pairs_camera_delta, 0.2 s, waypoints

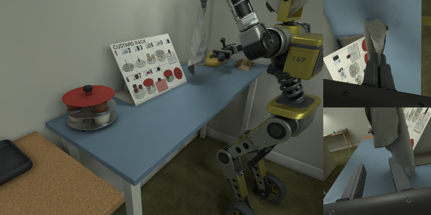R 328 -309 1316, -62 36 -70, -79 -28 55, 40. L 215 -526 1104, 1 89 46, 46 41 -79, 2. Base. Camera 463, 0 -89 -46

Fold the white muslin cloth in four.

R: position x=+0 y=+0 z=+0 | L: position x=+0 y=+0 z=+0 rotation rx=+0.0 ry=-0.1 rz=+0.0 grip=-1 | base forward=+0 left=+0 turn_left=+0.0
